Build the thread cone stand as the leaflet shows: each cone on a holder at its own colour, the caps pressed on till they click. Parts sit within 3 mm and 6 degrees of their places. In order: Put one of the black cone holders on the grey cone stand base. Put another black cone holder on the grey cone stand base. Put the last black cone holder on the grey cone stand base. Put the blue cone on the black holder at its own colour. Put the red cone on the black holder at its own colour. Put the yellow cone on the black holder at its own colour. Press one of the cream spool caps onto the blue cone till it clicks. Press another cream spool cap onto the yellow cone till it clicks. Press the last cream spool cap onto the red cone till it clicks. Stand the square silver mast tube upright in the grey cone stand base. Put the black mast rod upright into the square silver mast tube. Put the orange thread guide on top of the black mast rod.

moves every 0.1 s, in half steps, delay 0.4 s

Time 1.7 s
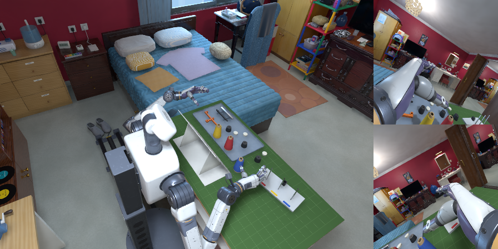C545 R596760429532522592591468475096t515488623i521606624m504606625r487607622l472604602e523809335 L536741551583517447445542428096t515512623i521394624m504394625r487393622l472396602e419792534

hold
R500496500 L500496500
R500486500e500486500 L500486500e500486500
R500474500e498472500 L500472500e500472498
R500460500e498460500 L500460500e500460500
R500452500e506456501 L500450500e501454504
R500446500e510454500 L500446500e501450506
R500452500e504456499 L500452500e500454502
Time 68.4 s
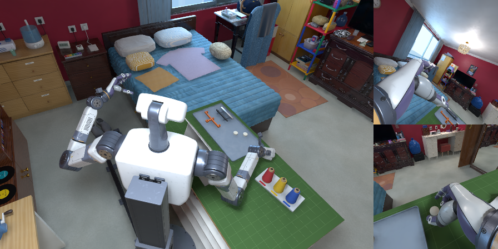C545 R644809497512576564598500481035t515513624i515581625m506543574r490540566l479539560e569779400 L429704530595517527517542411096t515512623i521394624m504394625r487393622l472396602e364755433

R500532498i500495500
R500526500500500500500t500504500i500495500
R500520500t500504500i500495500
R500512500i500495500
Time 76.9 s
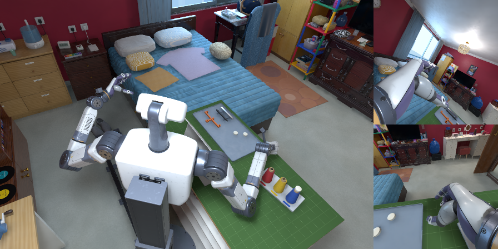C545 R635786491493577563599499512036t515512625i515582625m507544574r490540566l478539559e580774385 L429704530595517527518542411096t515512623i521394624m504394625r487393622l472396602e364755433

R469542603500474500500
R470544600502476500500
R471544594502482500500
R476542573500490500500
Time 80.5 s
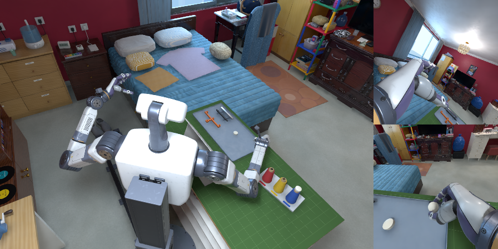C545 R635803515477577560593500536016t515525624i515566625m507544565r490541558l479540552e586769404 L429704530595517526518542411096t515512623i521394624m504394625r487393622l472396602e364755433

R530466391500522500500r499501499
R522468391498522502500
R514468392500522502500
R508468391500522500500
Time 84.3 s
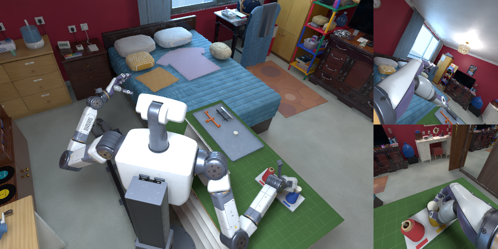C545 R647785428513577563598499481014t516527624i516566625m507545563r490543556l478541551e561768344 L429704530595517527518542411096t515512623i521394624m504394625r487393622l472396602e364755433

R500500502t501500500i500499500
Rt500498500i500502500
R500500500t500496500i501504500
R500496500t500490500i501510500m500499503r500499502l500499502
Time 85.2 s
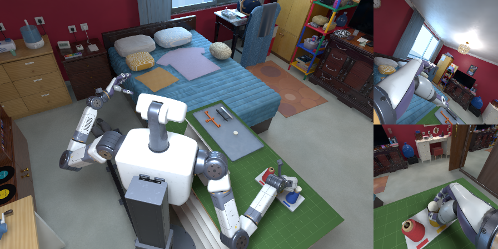C545 R647784428513576563598499481022t515522624i516572625m507544564r490542556l478541551e561768344 L429704530595517527518542411096t515512623i521394624m504394625r487393622l472396602e364755433

R462464598500478500500m500500503r500500502l501499502
R463482602500476500500r500500502l501500502
R461500604500476500500r500500502l501500502e547498551
R461514606500474502500r500500502e541498552
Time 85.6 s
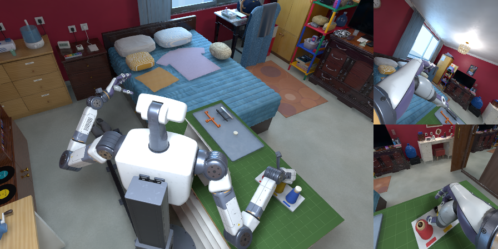C545 R644775438511576564599499484036t515511624i515582626m506544571r490540562l478539556e567769348 L429704530595517527518542411096t515512623i521394624m504394625r487393622l472396602e364755433

R461528602500474502500r500500502e529502554
R462538600500474500500e522506555
R462542598500474500500e518506558
R462544600500474500500e517506562
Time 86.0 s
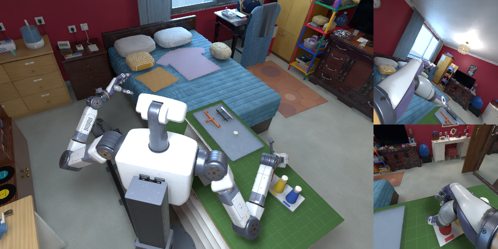C545 R636771459501577564600499500035t515512624i515582626m506544574r490540564l479539558e578768358 L429704530595517527518542411096t515512623i521394624m504394625r487393622l472396602e364755433

R462544600500474500500e513506565
R462546600500476500500e512504569
R462544600502476500500
R464544599502474500500
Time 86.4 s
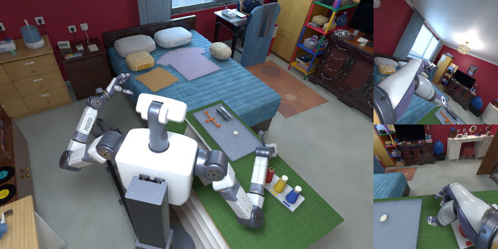C545 R627778480488577563598500519035t515512624i515582626m506544574r490540566l479539559e583769370 L429704530595517527518542411096t515512623i521394624m504394625r487393622l472396602e364755433

R462544600500474502500
R462544598500476502500
R462546600500476500500
R462548600500476500500
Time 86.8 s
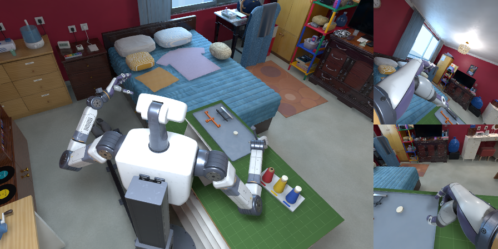C545 R619787501477577560593500536035t515512624i515582626m506544574r490540566l479539559e586770384 L429704530595517527518542411096t515512623i521394624m504394625r487393622l472396602e364755433

R464546595502480500500
R464548589502484500500
R470544572500490500500
R478538550500496500500
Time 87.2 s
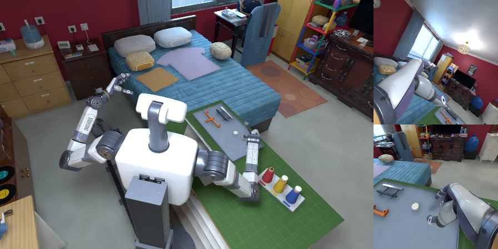C545 R611796521466577554585500553035t515512624i515582626m506544574r490540566l479539559e586769402 L429704530595517527518542411096t515512623i521394624m504394625r487393622l472396602e364755433

R488522524
R495508507
hold
R500502500
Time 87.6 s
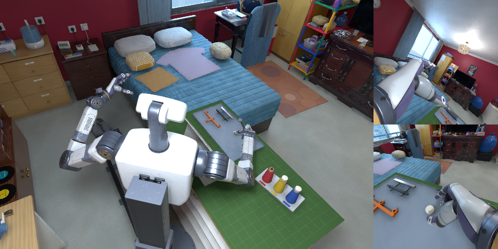C545 R604806539460577550578500563035t515512624i515582626m506544574r490540566l479539559e583766420 L429704530595517527518542411096t515512623i521394624m504394625r487393622l472396602e364755433

hold
hold
R500512500t500505500i500495500
R500526500
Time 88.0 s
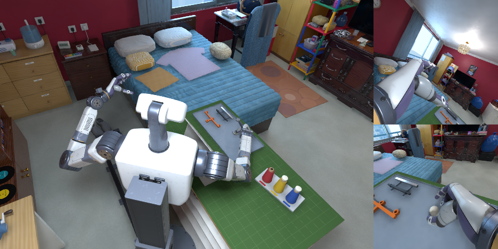C545 R603808542460577550578500563035t515512624i515582626m506544574r490540566l479539559e581765423 L429704530595517527518542411096t515512623i521394624m504394625r487393622l472396602e364755433

R500532500i500495500
R500526500t500504500i500495500
R502518500t500504500i500495500
R500510500i500495500
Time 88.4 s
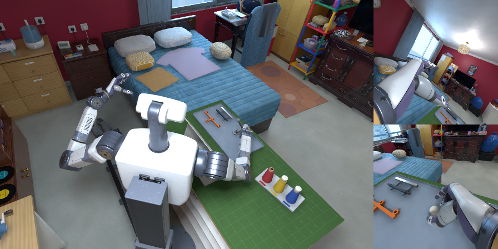C545 R603809542460577550578500563034t515513624i515581626m506544574r490540566l479539559e580765423 L429704530595517527518542411096t515512623i521394624m504394625r487393622l472396602e364755433

R500504500t500503500i500495500
R500502500t499503500i499494500
Rt499504500i499494500
Ri500494500
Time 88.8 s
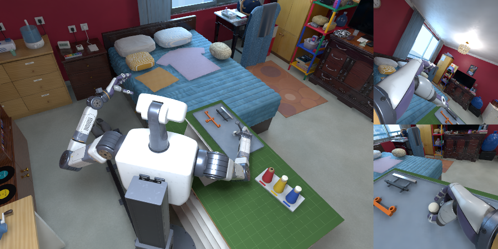C545 R603815542460577550578500563025t516519624i515574626m506544574r490540566l479539559e579766425 L429704530595517527518542411096t515512623i521394624m504394625r487393622l472396602e364755433

Rt500504500i501493500
Ri501494498
Rt501511498i502488496m500500497r500500498l500501498
Rt501515496i502486495r500500497l501500497
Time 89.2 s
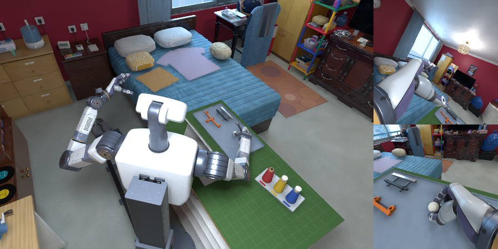C545 R603815543460577550578500563019t515522624i515568626m506544574r490540566l479539559e579766425 L429704530595517527518542411096t515512623i521394624m504394625r487393622l472396602e364755433

Rt500510498i500492498m500500497l501500497
R504484489i500493498m500500497r500500497l501500497
R513456467500502500500t500509498m500500497r500500497
R519434442500510500500i501492498m500500497l500500498
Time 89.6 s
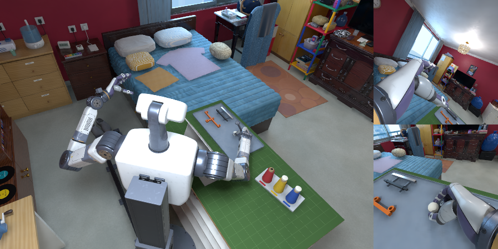C545 R603815542460577550578500563017t515523625i516565625m506544574r490540566l479539559e579766425 L429704530595517527518542411096t515512623i521394624m504394625r487393622l472396602e364755433

R521426423500518500500t501510498i502490498m500500497r500500497l500500498
R526428412502524502500t501512498i502488497m500500497l500500498
R529436408500528502500t501514497i502486496m500500497r500501497l500501498
R528448402500530500500t501516496i502485495m500500497
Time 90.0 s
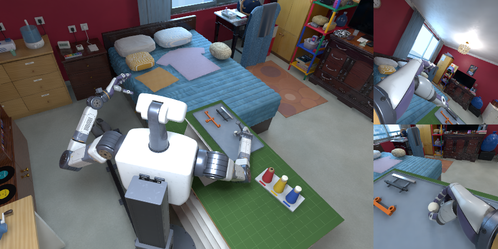C545 R604811540460577550578500562016t515523624i515565625m506544570r490540562l479539555e581767421 L429704531595517526518542411096t515512623i521394624m504394625r487393622l472396602e364755433

R532456399500530500500t501518495i502483494m500500497l500501499e494512418
R532462393500532500500t502520495i503481494m500501498r499501499l500501499e492510416
R534468391500532500500
R532474391500530502500l500501499
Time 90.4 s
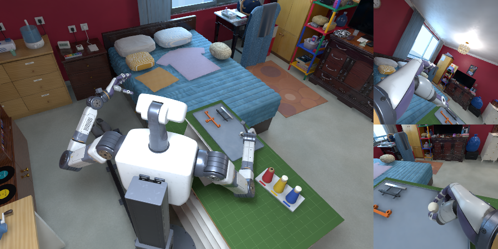C545 R609797522469577556587500549016t515524624i515565625m506544566r490540559l479539553e582771403 L429704530595517526518542411096t515512623i521394624m504394625r487393622l472396602e364755433

R532478393500530502500r500501499
R532478391498530500500
R532480391498530500500
R534480391500532500500e469498436
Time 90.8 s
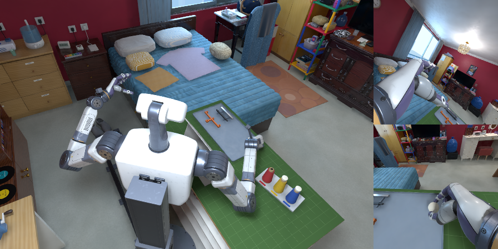C545 R616788501483577562596499528016t515524624i515565625m506545563r490541557l478541551e580774386 L429704530595517526518542411096t515512623i521394624m504394625r487393622l472396602e364755433

R534480391500532500500e469496438
R532482393500528502500e468494443
R535486395500526502500e468492443
R531492407498520500500
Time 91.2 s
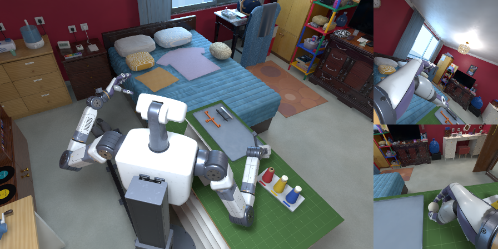C545 R623783478496577564600500507016t515524624i515565625m506545563r490542556l478541551e574775371 L429704530595517526518542411096t515512623i521394624m504394625r487393622l472396602e364755433

R524502427
R514506453500504500500t501516496i503484495r500501499
R507504481t500510497i501490497m500500499
Rt500508498i501492498
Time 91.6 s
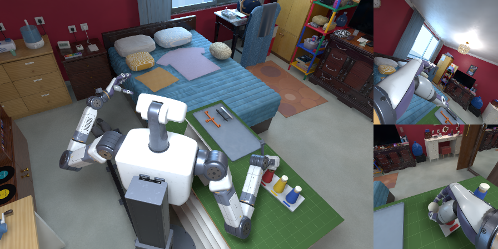C545 R631779455509576564599500486016t515524624i515565625m506545563r490542556l478541551e567774358 L429704530595517526518542411096t515512623i521394624m504394625r487393622l472396602e364755433

R500502502
hold
hold
hold
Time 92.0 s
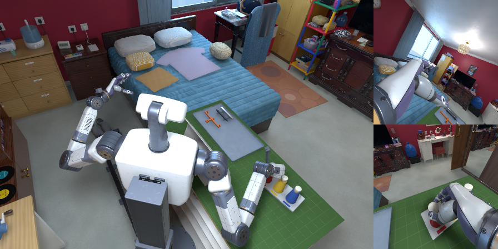C545 R634779445512576564598500481016t515524624i515565625m506545563r490543556l478541551e564772351 L429704530595517527518542411096t515512623i521394624m504394625r487393622l472396602e364755433

R500506500500500502500t501514497i502487496m500500501
R502512500501500504500t501517496i502485495
R502516502i503484495
R502518500t501518496
R500522500
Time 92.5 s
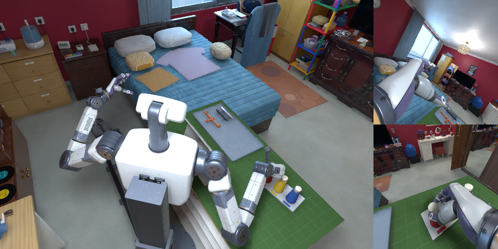C545 R634780445512576563598500481017t515523624i515565625m506545562r490543556l478541551e564772351 L429704530595517527518542411096t515512623i521394624m504394625r487393622l472396602e364755433

R500524498
R500522500
R500522500t501519495i502482495e493500497
R500522500t501523494i503478493e497500496
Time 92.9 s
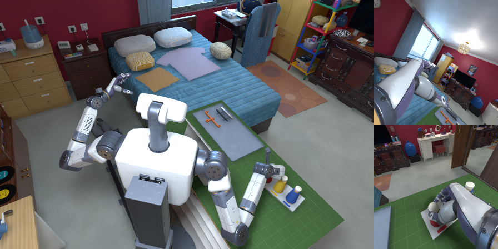C545 R635783445511576564598502481016t515524624i516565625m506545563r490543556l478541551e563772352 L429704530595517527518542411096t515512623i521394624m504394625r487393622l472396602e364755433

Rt501526492i503475491
Rt501529490i504472488
Rt501532488i505468486
Rt501535486i507466484
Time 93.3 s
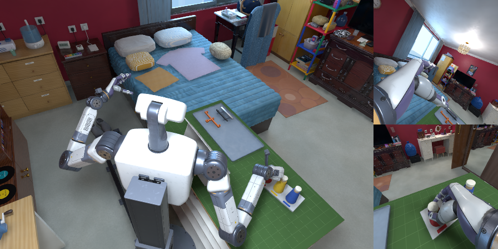C545 R635785445512576564598501481016t516524624i516565625m506545563r490543556l478541551e561773352 L429704530595517527518542411096t515512623i521394624m504394625r487393622l472396602e364755433

R500512500
R500504500
R502498500
R502496500
